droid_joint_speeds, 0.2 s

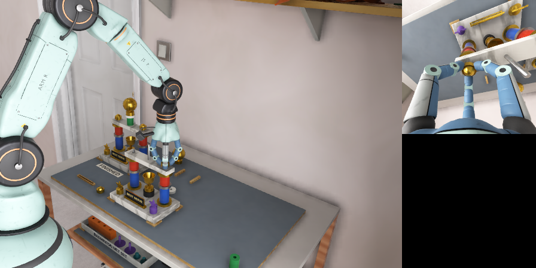R joints 15 14 116 3 42 -59, 396 -111 197, 0 0 -100, 75 66 0, 21, tips 0 -19 145, 16 10 145, -16 9 145. Torso joints 278. Base. Camera -351 -782 754, 74 53 -41, 60 -80 6

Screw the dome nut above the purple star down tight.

[0.00, 0.01, 0.00, 0.00, 0.00, 1.92, 0.95, 0.000, 0.000, 0.000, 0.000, 0.000, 0.000, 0.000, 0.000, 0.000, 0.000, 0.000, 0.000, 0.00]
